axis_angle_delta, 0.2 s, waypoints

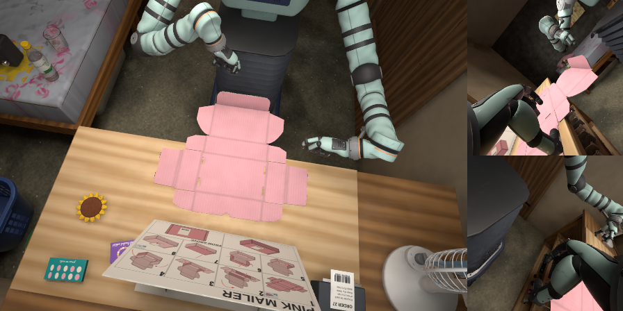R 329 -85 840, -4 -20 -98, 18 96 -20, 21, tips 13 16 94, 13 62 95, 5 37 60. L 578 224 830, 0 -42 -91, 0 91 -42, 34, tips 13 -7 93, 12 -71 93, 5 -37 62. Base. Camera 961 2 1600, -39 -1 -92, -15 99 5

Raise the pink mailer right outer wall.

right position: 0.0 0.0 0.0; rotation: -0.77 0.61 0.19 0.4; gripper: 3.3; thumb: 0.0 -0.8 -0.1; index: -0.1 0.8 -0.2; middle: 0.0 0.0 0.2
left position: 0.1 0.0 -0.1; rotation: -0.07 -0.69 0.72 0.2; gripper: 3.4; thumb: 0.0 0.0 0.0; index: 0.0 0.1 0.0; middle: 0.0 0.0 -0.1
base: 0.0 0.0 0.0
